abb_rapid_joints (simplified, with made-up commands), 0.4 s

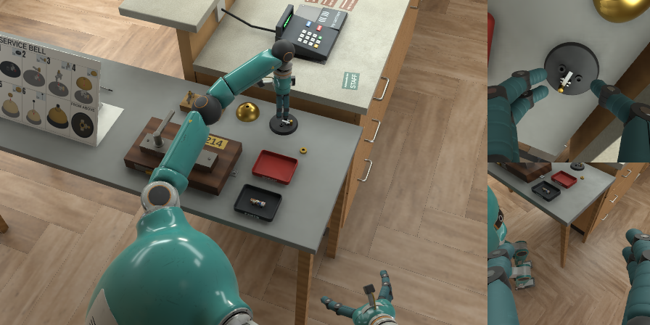R joints 6 92 81 105 -35 93 -124, 344 -324 271, 28 78 -55, 96 -26 11, 126, tips 0 -75 146, 12 74 147, -12 74 147. L joints 124 67 -67 44 -88 111 66, 635 395 80, -7 -6 -100, 51 85 -9, 50, tips 0 35 145, 12 -33 147, -12 -32 147. Torso joints 302. Base. Camera -147 -720 1520, 30 54 -79, 84 -54 -5
T_ROB_R: MoveAbsJ [5.6,91.8,80.6,104.8,-35.0,92.6,-123.9], v10, fine, tool0;
T_ROB_R: g_MoveTo 126.1;
T_ROB_R: Set_thumb [0.0,-74.9,145.6];
T_ROB_R: Set_index [11.5,73.6,146.7];
T_ROB_R: Set_middle [-11.5,73.6,146.7];
T_ROB_L: MoveAbsJ [124.3,66.6,-67.0,43.7,-87.7,111.2,66.1], v10, fine, tool0;
T_ROB_L: g_MoveTo 50.1;
T_ROB_L: Set_thumb [0.0,34.5,145.4];
T_ROB_L: Set_index [11.5,-33.0,146.8];
T_ROB_L: Set_middle [-11.5,-32.2,146.8];
Set_torso [302.0];
Set_base [0.0,0.0,0.0];

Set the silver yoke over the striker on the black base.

T_ROB_R: MoveAbsJ [5.6,91.8,80.6,104.9,-35.0,92.6,-123.8], v10, fine, tool0;
T_ROB_L: MoveAbsJ [119.2,85.6,-64.0,61.1,-84.5,112.0,56.3], v300, fine, tool0;
T_ROB_L: g_MoveTo 53.3;
T_ROB_L: Set_thumb [0.0,35.5,145.1];
T_ROB_L: Set_index [11.5,-34.6,146.6];
T_ROB_L: Set_middle [-11.5,-34.7,147.0];
Set_base [0.0,0.1,0.0];
